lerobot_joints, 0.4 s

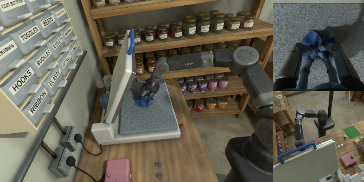R joints -88 -62 -102 86 126 -54 -60, 511 -400 899, 47 0 -88, -62 -71 -33, 8, tips 0 -14 144, 13 0 143, 0 10 142, -12 -1 143. Camera 501 314 1554, 6 -77 -64, -99 3 -13
{"j1.pos": -87.7, "j2.pos": -62.4, "j3.pos": -102.1, "j4.pos": 85.6, "j5.pos": 125.9, "j6.pos": -54.0, "j7.pos": -59.8, "grip.pos": 6, "thumb_x.pos": 0.0, "thumb_y.pos": -14.3, "thumb_z.pos": 144.3, "index_x.pos": 13.1, "index_y.pos": 0.0, "index_z.pos": 143.3, "middle_x.pos": 0.4, "middle_y.pos": 10.2, "middle_z.pos": 142.4, "ring_x.pos": -11.8, "ring_y.pos": -1.1, "ring_z.pos": 143.2}

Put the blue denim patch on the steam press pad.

{"j1.pos": -88.1, "j2.pos": -62.7, "j3.pos": -102.5, "j4.pos": 85.6, "j5.pos": 125.4, "j6.pos": -53.4, "j7.pos": -59.4, "grip.pos": 0, "thumb_x.pos": 0.0, "thumb_y.pos": -13.2, "thumb_z.pos": 143.6, "index_x.pos": 10.4, "index_y.pos": 0.2, "index_z.pos": 142.6, "middle_x.pos": -0.5, "middle_y.pos": 10.5, "middle_z.pos": 142.7, "ring_x.pos": -8.9, "ring_y.pos": 0.1, "ring_z.pos": 142.4}
